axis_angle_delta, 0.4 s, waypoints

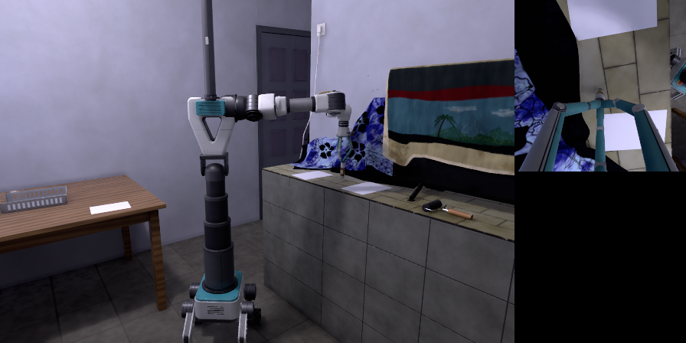R 364 -708 1007, 1 -1 -100, 4 100 -1, 0, tips 0 -3 199, 3 4 199, -5 3 199. Base. Camera -1641 -315 1403, 97 6 -22, 5 -100 -2

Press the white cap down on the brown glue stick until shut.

position: -0.1 0.1 -1.9; rotation: 0.64 0.76 0.10 0.4; gripper: 1.6; thumb: 0.0 1.5 -0.6; index: -1.8 -1.2 -0.8; middle: 1.7 -1.0 -0.8
base: 0.0 0.0 0.0
